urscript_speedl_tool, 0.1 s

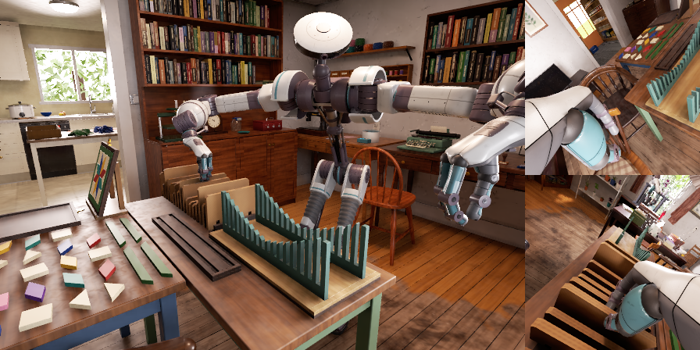R -257 346 1288, -2 100 1, 60 1 -80, 8, tips 21 46 154, 30 74 155, 5 74 155. L 355 207 515, 0 100 0, 97 0 23, 17, tips 19 -40 153, 30 -78 155, 6 -78 155. Base. Camera 487, 0 26 97, 100 1 0

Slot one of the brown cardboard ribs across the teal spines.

speedl(in_tool([0.002, -0.001, -0.085, 0.00, 0.00, 0.00]), a=5) # right
rq_move(255) # right
set_thumb([0.000, 0.000, 0.000]) # right
set_index([0.000, 0.000, 0.000]) # right
set_middle([0.000, 0.000, 0.000]) # right
speedl(in_tool([0.000, 0.000, 0.000, 0.00, 0.00, 0.00]), a=5) # left
rq_move(218) # left
set_thumb([0.000, 0.000, 0.000]) # left
set_index([0.000, 0.000, 0.000]) # left
set_middle([0.000, 0.000, 0.000]) # left
set_base([0.000, 0.000, 0.00])
